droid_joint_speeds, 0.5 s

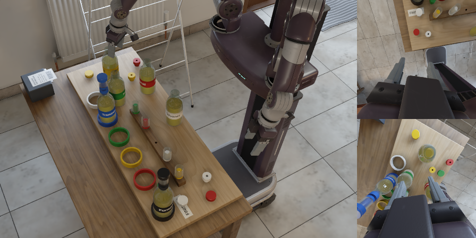R joints 21 34 19 90 -10 29 42, 484 -373 274, 10 -13 -99, -82 -58 -1, 60. L joints 41 3 23 126 26 25 -84, 305 346 336, 19 -8 -98, -35 -94 1, 60. Torso joints 867. Base. Camera 985 925 1478, -35 -54 -77, -86 51 4

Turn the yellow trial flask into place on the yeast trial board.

[0.23, 0.33, -0.07, -0.37, -0.06, 0.17, 0.46, 0.36, 0.00, 0.00, 0.00, 0.00, 0.00, 0.00, 0.00, 0.36, 0.000, 0.000, 0.000, 0.000]
